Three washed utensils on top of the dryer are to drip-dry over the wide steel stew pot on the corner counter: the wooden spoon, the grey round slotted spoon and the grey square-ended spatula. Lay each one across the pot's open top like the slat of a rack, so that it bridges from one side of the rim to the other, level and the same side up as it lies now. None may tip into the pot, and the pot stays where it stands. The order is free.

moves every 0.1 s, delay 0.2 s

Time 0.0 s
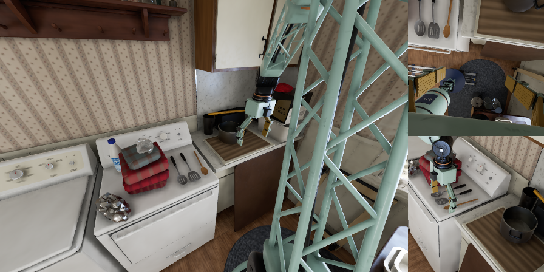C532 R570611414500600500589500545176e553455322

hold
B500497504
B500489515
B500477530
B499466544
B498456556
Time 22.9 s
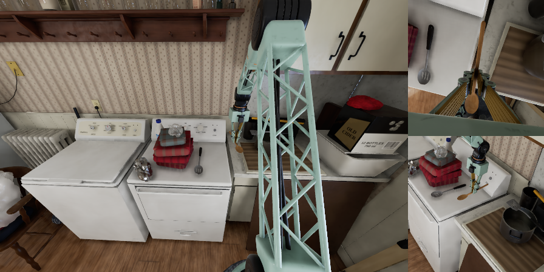C532 R563643466499600499599501517010e554487373

R537500514501482499500
R537501515501482499500
R537501514501482499500
R538501514501482499500
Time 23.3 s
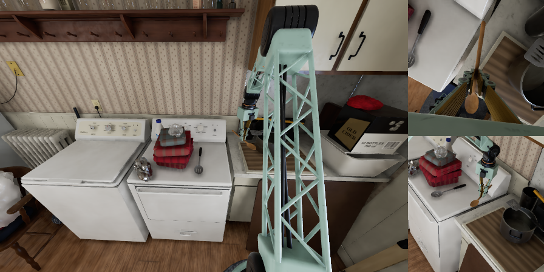C532 R579643472499600499590501544010e562492377

R537500514501482499500
R537501515501482499500
R537501515501482498500
R537501514501482498500
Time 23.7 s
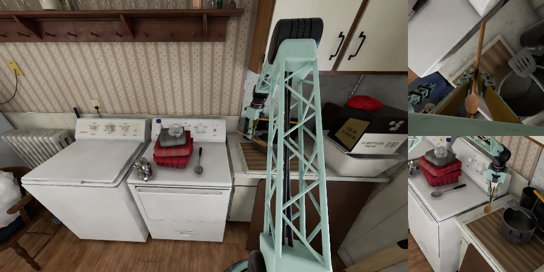C532 R595643478499600499574502567010e571498381

R537501514501482499500
R537501514501482499500
R536501514501482499500
R537500514501482499500
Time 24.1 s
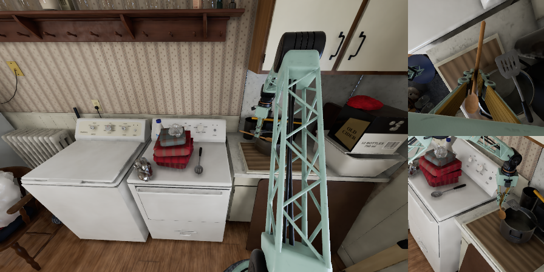C532 R611643485499600499553501585010e580505385

R537500515501482499500
R537501514501483499500
R536502514501483499500
R533501513501484499500
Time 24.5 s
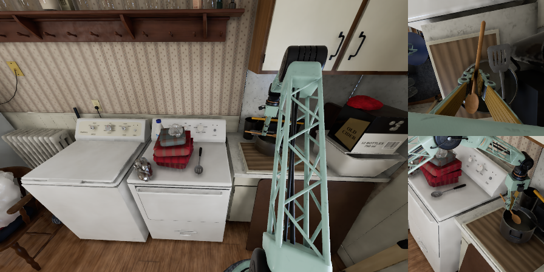C532 R627643491499600499528501596010e589515389

R528501511501487499500
R522501509501490499500
R518500507501493499500
R514500505501497499500
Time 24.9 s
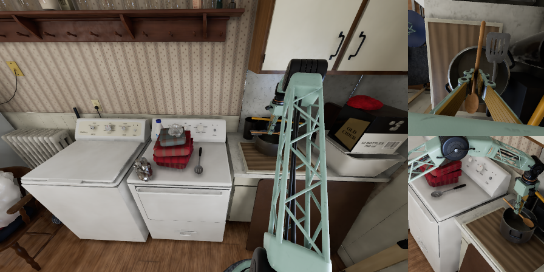C532 R640643496499600499507501600010e596524393

R509500504501499499500
R505500503
R503501501
R501500500
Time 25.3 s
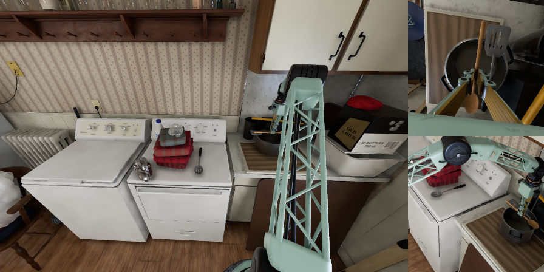C532 R644643497500600500504500600010e599527393

hold
hold
R500506500
R500513500
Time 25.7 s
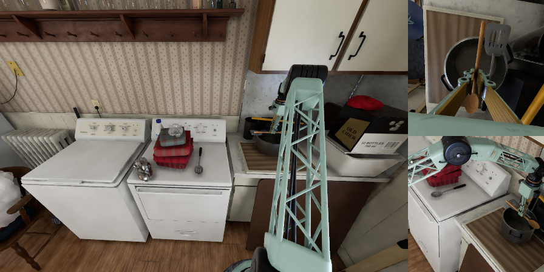C532 R645643497500600500504500600010e599527393

R500516500
R500514499
R500510499
R500508500
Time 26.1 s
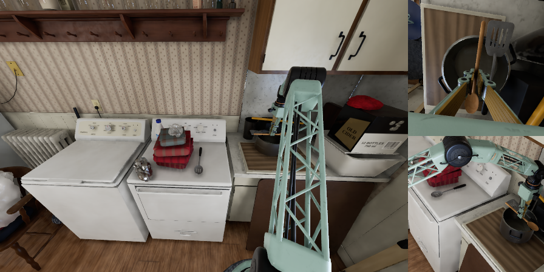C532 R645649497500600500504500600010e599529395

R500504500
R500502500500500500520
R500501500
hold
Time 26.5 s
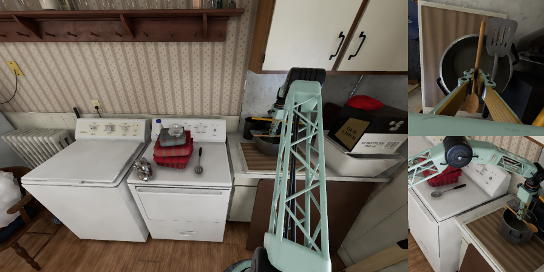C532 R645652497500600500504500600010e599530395

hold
hold
hold
hold
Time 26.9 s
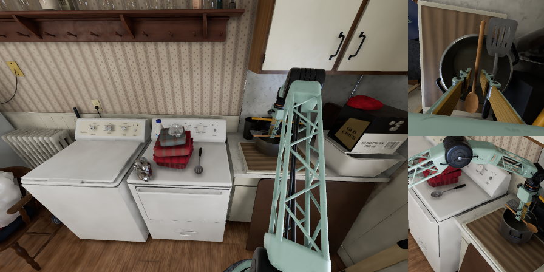C532 R645652497500600500504500600030e599530395

hold
R500491500
R499481500
R491475497
R481477495500501500500
R466485492499507500500
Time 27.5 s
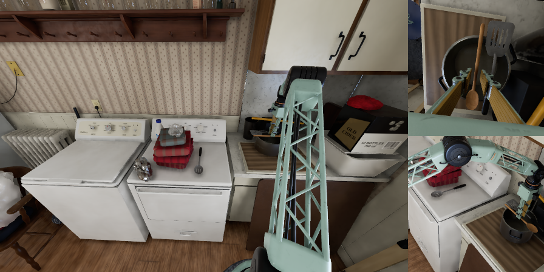C532 R643645497500600500504500600030e598526393

R454493489499514500500
R447499486498517500500
R446498486498518501500
R448499487498519501500
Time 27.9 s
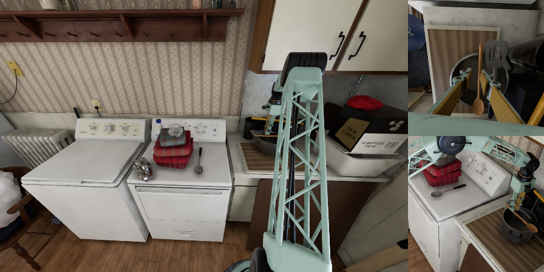C532 R625642492501600500521500598030e587514389

R448500486498519502500
R447500486498518502500
R447499487498518502510
R447499487498518502500
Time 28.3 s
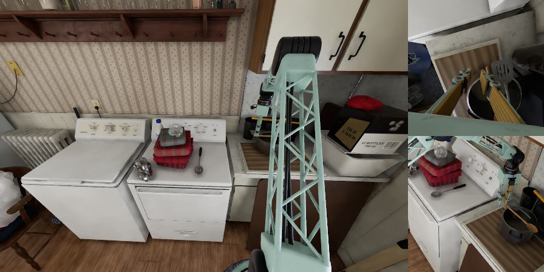C532 R602641486500600499548501588030e575504385

R447499487498518502500
R447500486498519502500
R447501487499519502500
R447503486499518503500
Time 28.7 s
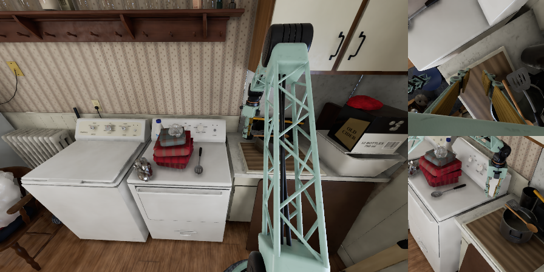C532 R579641480499600498571502571040e563497382

R447505487498518503500
R448509487498518503500
R448512487499518502500
R449515487499517502500
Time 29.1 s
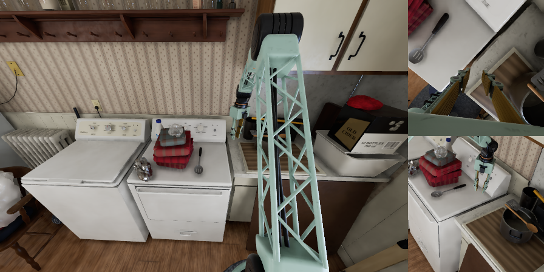C532 R556644475496600498587504548040e551493379

R450517488499517503500
R452520488499517503500
R452522487500517503500
R452523488500516502500
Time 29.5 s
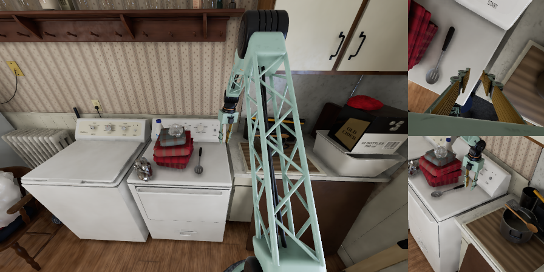C532 R535651469494600498597506524040e540492379

R453524488500516502500
R452524488500513502500
R454523488500510502500
R458521489
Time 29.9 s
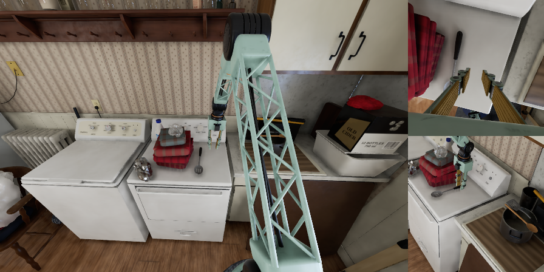C532 R514661464493600500600507500040e529494380

R464518491500501502500
R472514493
R479511495
R485507496
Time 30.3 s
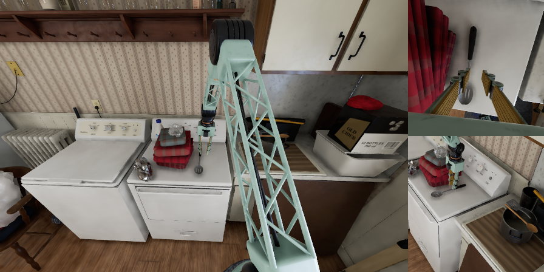C532 R498669460492600500600508495040e519497382

R490505497
R495503499
R498501500
R499500500
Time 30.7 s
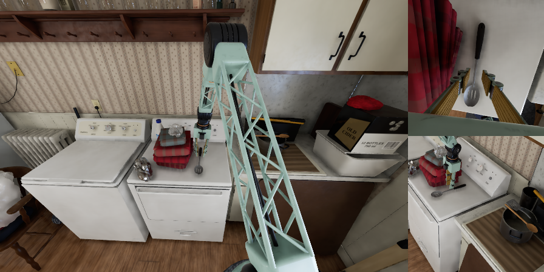C532 R493672458492600500600508496040e516499382

hold
hold
hold
R500507500
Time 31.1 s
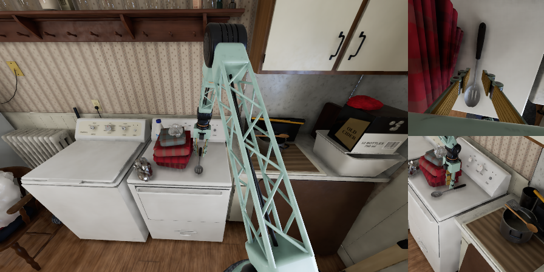C532 R493672458491600500600509496040e516499382

R500515500
R499521500
R498522500
R498519500
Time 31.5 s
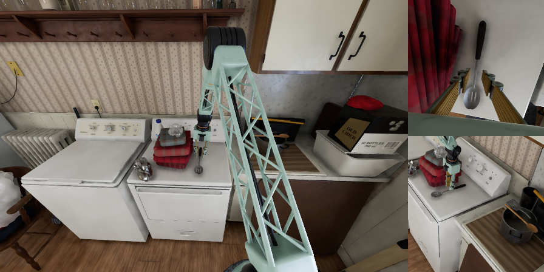C532 R493678458491600500600509496040e516502385

R499514500501500500490
R500507499
R500505500
hold
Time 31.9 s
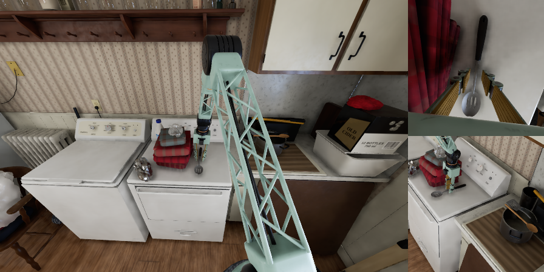C532 R492684458491600501600509496030e515506388

hold
R500499500500500500470
hold
hold
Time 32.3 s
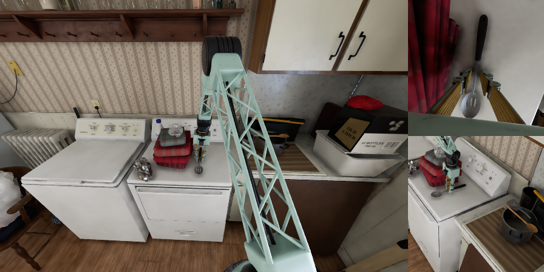C532 R492684458491600501600509496021e515506388

hold
hold
hold
hold
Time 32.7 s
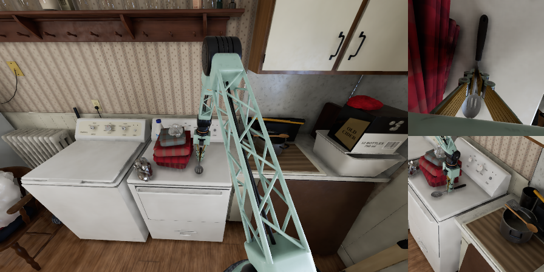C532 R492684458491600501600509496008e515506388

hold
R500492500
R500483500
R500471499
R500463500
R504454500
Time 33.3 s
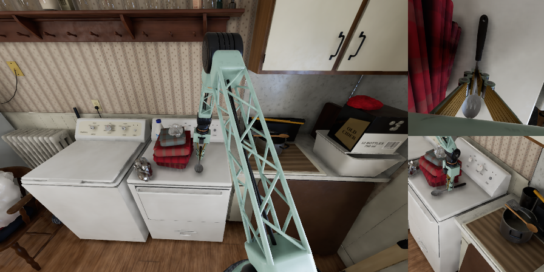C532 R492678458491600501600509496008e515501385

R509449502
R517449503
R525453505498501500500
R536461507498505500500
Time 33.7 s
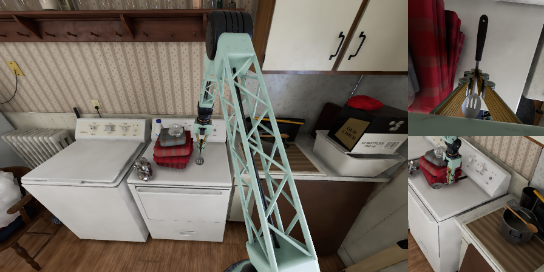C532 R496657459491600502600509496008e520490375

R544470508499509500500
R551481509500514500500
R554489509500517499500
R555496509500517499500
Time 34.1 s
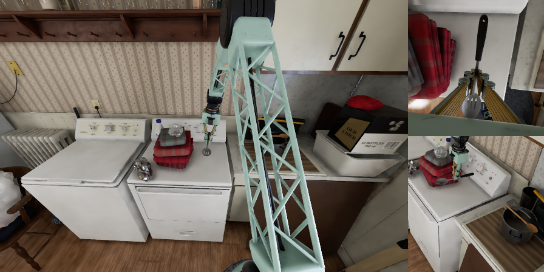C532 R514643462490600502598510483008e531484370

R555499509500518498500
R555500509500518498500
R554501510500518498500
R555501510500518499500
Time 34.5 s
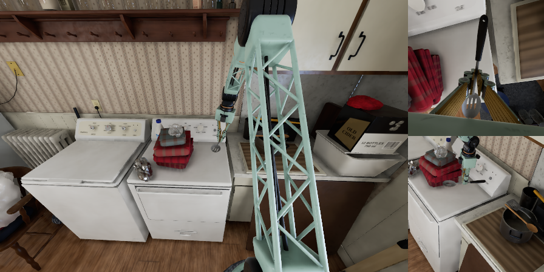C532 R537642466491600504590510458008e543484370

R555500509500518499500
R554500509501518499500
R554500509501518498500
R554501509500518498500
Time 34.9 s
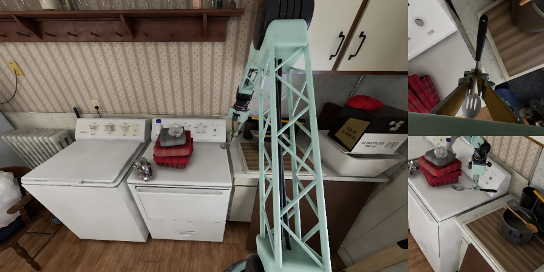C532 R561642470492600505575510435008e556486372

R555501509500518498500
R555501510501517498500
R555500509501517498500
R554501509501518499500
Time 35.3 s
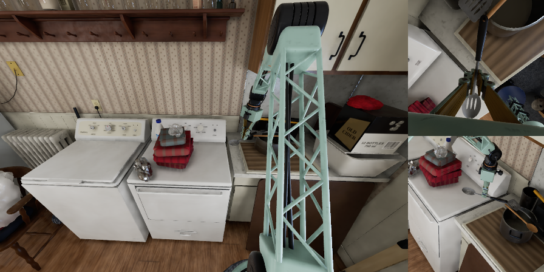C532 R585642474494600507555509417008e568490374

R555501510501518499500
R555501510501518498500
R554501509500518498500
R554500509501518498500
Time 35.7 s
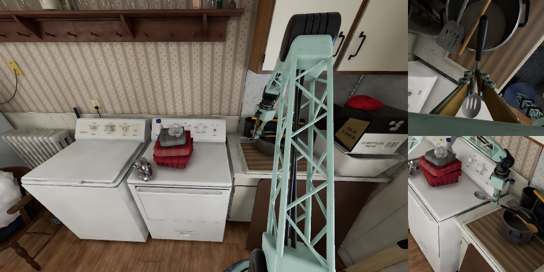C532 R608642478496600508531509405008e580496376

R554500509501517498500
R548501508501516498500
R540501507501513499500
R532501506501509498500
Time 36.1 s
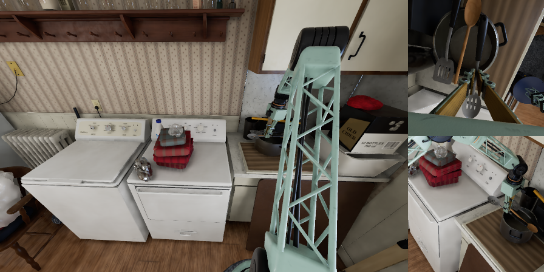C532 R631642481498600508506508400008e591503379

R525500505501506498500
R517501503
R511500502
R505499501
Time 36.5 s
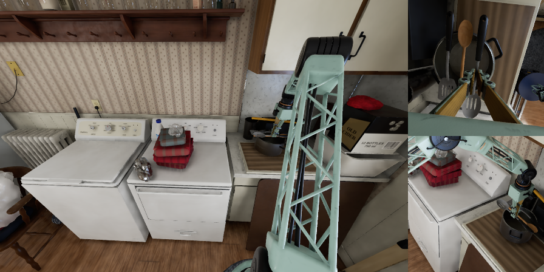C532 R642643483500600508496508400008e597507380

R502500501
R501500501
hold
hold
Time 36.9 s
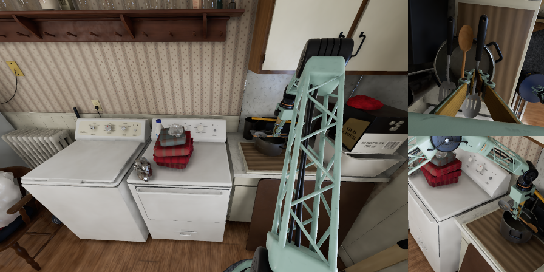C532 R644643484501600509496509400008e598508380

hold
R500506500
R500512500
R500516501
R499515500
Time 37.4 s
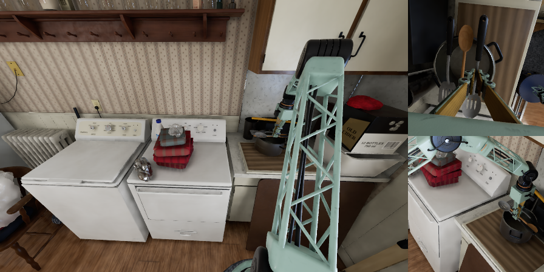C532 R644645484501600509496509400008e598509381

R499511500
R500508500
R500504500
R500502500
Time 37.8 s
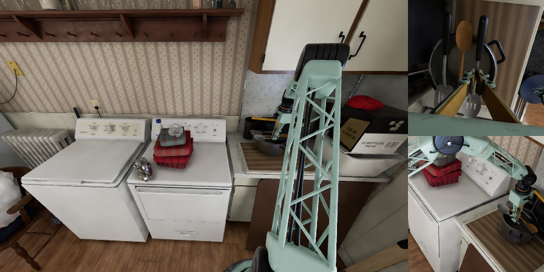C532 R644651484501600509496509400008e599511382

R500500500
hold
hold
hold
R500500500500500500522
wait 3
